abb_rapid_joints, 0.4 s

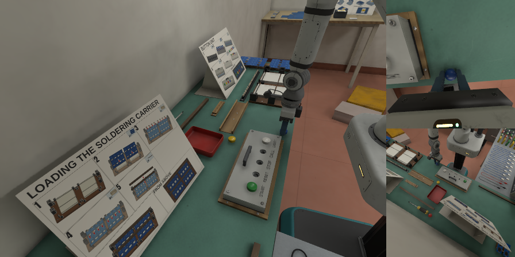R joints 25 36 140 1 4 -19, 357 -137 820, 0 0 -100, -11 -99 0, 28. Torso joints 539. Base. Camera 451 613 1370, 30 -73 -61, -94 -33 -6
MoveAbsJ [24.8,35.9,140.4,0.7,3.6,-18.9], vmax, fine, tool0;
g_MoveTo 28.4;
Set_torso [538.6];
Set_base [0.0,0.0,0.0];

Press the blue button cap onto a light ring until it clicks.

MoveAbsJ [24.6,32.6,141.0,0.4,6.3,-18.4], vmax, fine, tool0;
g_MoveTo 18.2;
